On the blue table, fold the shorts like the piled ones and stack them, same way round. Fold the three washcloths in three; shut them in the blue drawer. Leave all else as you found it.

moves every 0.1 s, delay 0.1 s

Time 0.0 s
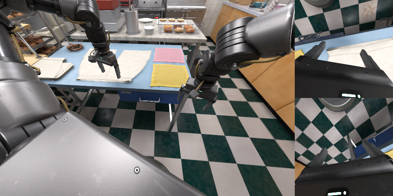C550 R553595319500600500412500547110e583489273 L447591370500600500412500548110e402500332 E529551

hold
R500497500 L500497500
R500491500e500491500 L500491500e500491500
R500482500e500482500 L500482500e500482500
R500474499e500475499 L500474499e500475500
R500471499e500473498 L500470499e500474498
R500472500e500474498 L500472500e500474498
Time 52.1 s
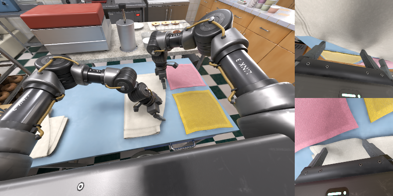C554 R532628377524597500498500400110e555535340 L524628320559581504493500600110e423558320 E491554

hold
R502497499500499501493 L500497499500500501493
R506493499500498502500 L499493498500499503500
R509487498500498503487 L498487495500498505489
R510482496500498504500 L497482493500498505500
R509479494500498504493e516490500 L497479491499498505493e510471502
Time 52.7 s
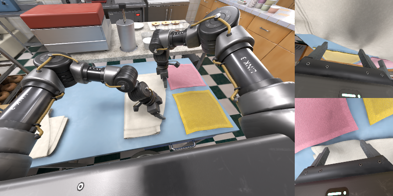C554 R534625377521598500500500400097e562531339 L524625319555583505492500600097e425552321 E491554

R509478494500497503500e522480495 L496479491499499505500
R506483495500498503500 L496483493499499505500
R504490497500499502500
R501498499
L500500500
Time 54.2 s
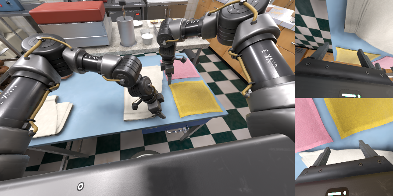C554 R537616376517599501503501400090e568525340 L522616316550587506490499599090e428543323 E491554

B487500500
hold
hold
hold
hold
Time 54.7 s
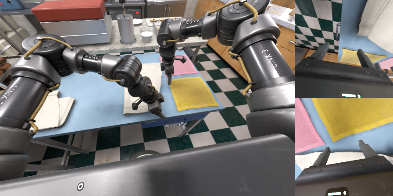C554 R537617375517599500503500400090e569525337 L522617316550587505490500599090e429543320 E491554

hold
R500498495500500501497 L490498500501507502497
R499499492500499503494 L480497501502514505495
R499498489500499504500 L473495502502519507500
R499497488500500504500 L474495500502519507497
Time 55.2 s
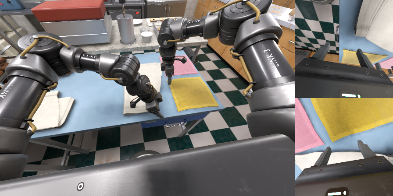C554 R537617373515599501504500400084e572524338 L518616316547588501501498600085e425540320 E491554

R499496488500500504500 L473495500503519506500
R500497488500500504495 L473495500503519506497
R499497488499499503500 L472495501502520507500
R499497488499499503497 L473495501502519507497
R500497488500499504500 L474495501502519507500e498479495
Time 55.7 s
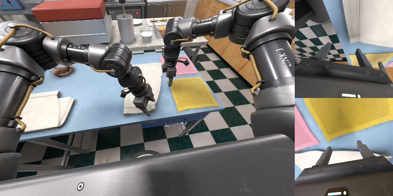C554 R537615367509600501505500400076e579523337 L504614316535593491534496594076e420532318 E491554

R500497488500499504497 L475496501503519507497
R499497488500499504500 L477496501503519507500
R499498489500500503497 L478497500502519507497
R498499489500500504500 L480498500502519506500
R497499488499499504500 L481499500502519506500
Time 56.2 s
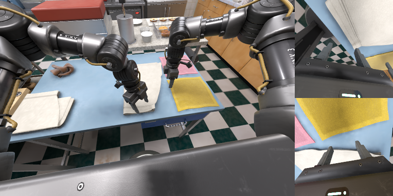C554 R536614362503600501506501400070e586523335 L493611316521597486562498578070e420524316 E491554

R497500487499499503500 L484500500503519504500
R497500487500499503496 L485500500504520503496
R496501487501499503500 L485500500504520501500
R495500488501499503497 L485500500504520501500
R495501487500499503500 L486500500504520501500
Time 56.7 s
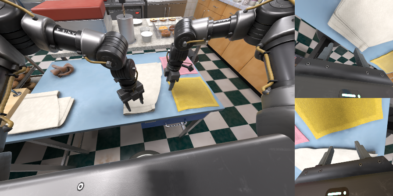C554 R535614356497600501508501400063e590524334 L485611317511598486584498554066e420519315 E491554

R494501487500499503500 L486501500504520501495
R493501487500499503500e504499499 L486501500503520501500e497492497
R492501486501499503496 L487501501503520500500e497490496
R492501486501499503500 L488501501503519500500e498492497
R492501486501499503500 L488502500504520500496
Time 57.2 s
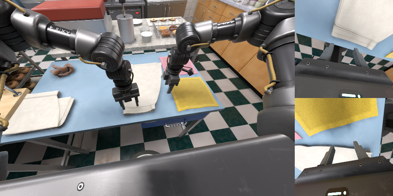C554 R531615349492600502509503400059e593524334 L479612317506599489597496522061e419516314 E491554

R491501487500499503500 L489502499504520501500
R491502487500499503495 L490502500504520501500
R491502487500499503500 L491501500504520501500
R491502487500499503500 L492501500504520501496
R491502487500499503500 L493502500504519501500
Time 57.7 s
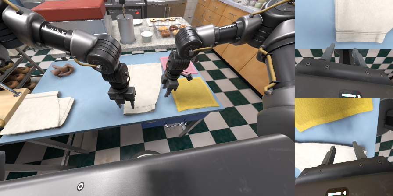C554 R527615343487599502510504401054e593526334 L474613317502600494599497488053e418514313 E491554

R491502488501499503496 L495502500503519501497
R491502488501499503500 L496502500503520500500
R491502488501499503500 L498502500503520500500
R491502488500499503500 L498503500503520500500
R491503489500499503500 L499504500503520501500e505498500
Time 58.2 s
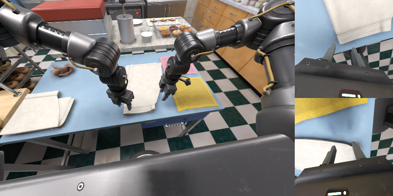C554 R523617337482598504512506401050e592528335 L472614317500600499590499456050e418513313 E491554

R490504489501499503500 L500505500503520501500e505497500
R490504489 L501505500503520500500
R490504489501499502500 L501506500502520500500
R490505490501499502497 L500507500502521500497
R490506490501499503500 L499508500503520500497
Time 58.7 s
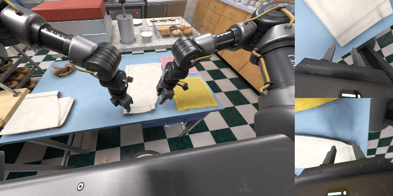C554 R518618332478598504513507401050e590530336 L472617317500600504570503429050e420514313 E491554

R490507490 L500508500503520500500
R490507490500499503500 L500508500503520501500
R489506490 L500508500502521501500
R489506490501499503500 L500509500503520500500e501505502
R489506490 L500509500503520500500e500505502
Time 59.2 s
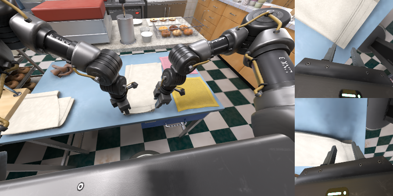C554 R513621327475597505514509401047e586533338 L471621317501600508542507409047e420516314 E491554

R490506489501499502500 L500509500503520500500e501503501
R491505490501499502500e490503502 L501507500502519501500e500505502
R494504494 L500504500501513501500e500504501
R497501497500500501500 Le499502501
hold
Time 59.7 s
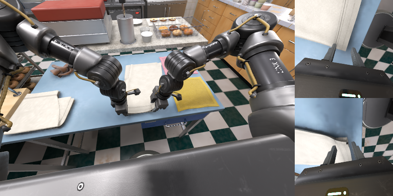C554 R509624323471596506515511402047e582535339 L472624317503599511515510402047e421518315 E491554

L500500500
hold
R500502501 L500502500
R498506502 L499506501501500499500
R497509503501500500497 L498510502501500499497
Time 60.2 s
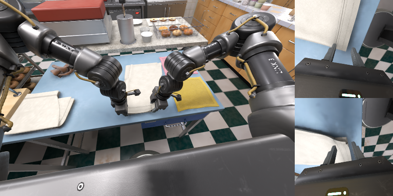C554 R509625323471596506515511402047e582536339 L471625317503599511515510402047e420519315 E491554

R496510504 L498511503501499500500
R496510503 L498511503501499500500
R496510503501500500500 L498510502
R497507502 L498508501501500500500
hold
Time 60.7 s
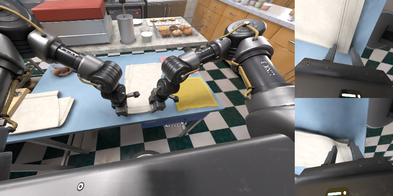C554 R507629325471595507515512402044e580540340 L470630318504599513516512402044e420524316 E491554

R500501500 L500502500
hold
hold
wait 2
R500502500 L500501500
R500504500 L500503500
